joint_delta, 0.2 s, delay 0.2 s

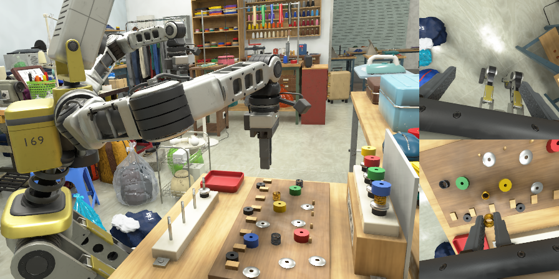R joints 122 69 -111 100 -78 96 -110, 421 -370 105, 1 0 -100, -65 -76 0, 16. L joints 135 43 -110 99 123 -97 52, 404 199 212, 0 0 -100, 0 -100 0, 110. Torso joints 282. Base. Camera 32 -1014 377, 35 89 -27, 92 -38 -6

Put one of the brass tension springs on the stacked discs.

R530603540740529541656484 B500500500
